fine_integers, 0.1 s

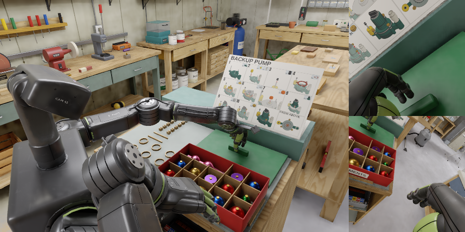R 218 -260 1124, 0 0 -100, 100 0 0, 96, tips 15 -12 123, 21 106 124, 4 106 125, -13 107 122, -28 104 102. L 697 61 921, 4 2 -100, -92 -38 -5, 30, tips 15 -24 125, 24 -69 126, 6 -69 125, -10 -40 66, -21 -39 59. Base. Camera 72 -526 1531, 41 77 -48, 87 -49 -3
21815,-25954,112407,-22204,-22205,21,9600,1494,-1204,12306,2111,10565,12424,395,10633,12532,-1255,10668,12163,-2815,10436,10223,69707,6071,92064,-25799,17201,-397,3011,1483,-2435,12456,2359,-6949,12562,588,-6943,12512,-1043,-4010,6600,-2110,-3927,5947,0,0,0

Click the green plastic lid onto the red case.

21832,-25957,112409,-22211,-22212,11,9600,1492,-1200,12307,2112,10562,12425,393,10631,12533,-1256,10666,12164,-2816,10434,10224,69762,6063,90505,-25793,17192,-418,3029,1495,-2393,12451,2359,-6923,12513,590,-6926,12507,-1058,-4017,6609,-2147,-3934,5861,2,-17,1
